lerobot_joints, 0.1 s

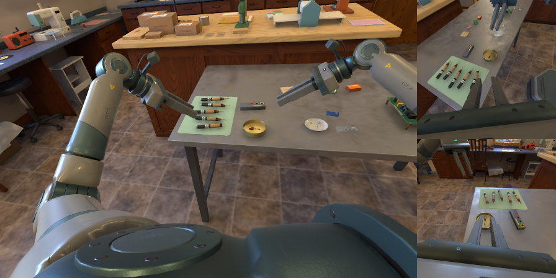R joints 52 21 -39 85 -98 71 -33, 715 6 134, 16 81 -57, 96 -25 -9, 21. L joints 40 44 -13 95 -95 91 -42, 664 314 151, 29 -63 -72, -92 -39 -2, 28. Torso joints 623. Camera 77 205 526, 76 8 -65, 2 -99 -10
{"right_j1.pos": 51.7, "right_j2.pos": 21.2, "right_j3.pos": -38.8, "right_j4.pos": 84.9, "right_j5.pos": -97.6, "right_j6.pos": 71.2, "right_j7.pos": -33.3, "right_grip.pos": 16, "left_j1.pos": 39.7, "left_j2.pos": 43.7, "left_j3.pos": -13.4, "left_j4.pos": 94.7, "left_j5.pos": -95.4, "left_j6.pos": 90.8, "left_j7.pos": -42.2, "left_grip.pos": 22, "t1.pos": 623.1}

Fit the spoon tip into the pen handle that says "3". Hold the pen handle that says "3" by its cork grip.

{"right_j1.pos": 50.4, "right_j2.pos": 17.9, "right_j3.pos": -41.0, "right_j4.pos": 83.7, "right_j5.pos": -101.7, "right_j6.pos": 67.5, "right_j7.pos": -34.9, "right_grip.pos": 16, "left_j1.pos": 49.6, "left_j2.pos": 37.2, "left_j3.pos": -22.4, "left_j4.pos": 82.6, "left_j5.pos": -101.3, "left_j6.pos": 93.2, "left_j7.pos": -53.5, "left_grip.pos": 22, "t1.pos": 622.9}
